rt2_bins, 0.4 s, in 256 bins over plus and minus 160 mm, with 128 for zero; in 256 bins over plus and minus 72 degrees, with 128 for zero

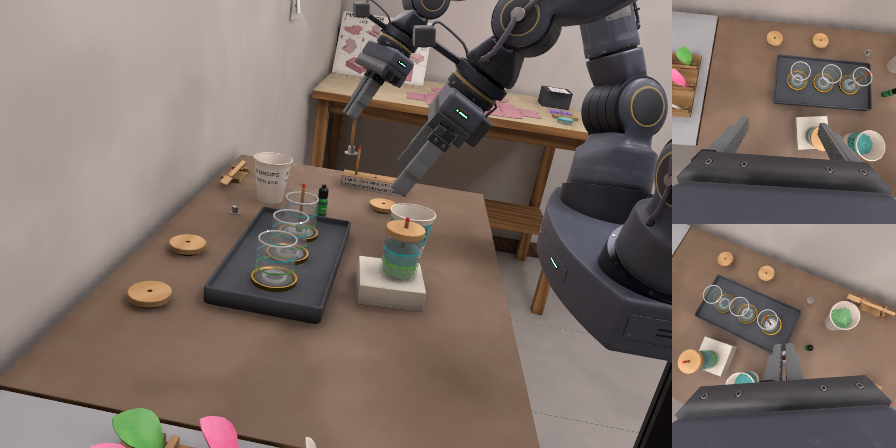R 536 -107 230, 41 24 -88, 50 -87 0, 5. L 430 199 231, 48 0 -88, 0 -100 0, 100. Base. Camera 439 960 462, 9 -92 -39, -98 -14 12

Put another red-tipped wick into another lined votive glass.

0 128 130 128 128 128 128 255 128 130 128 128 128 128 24 119 208 128
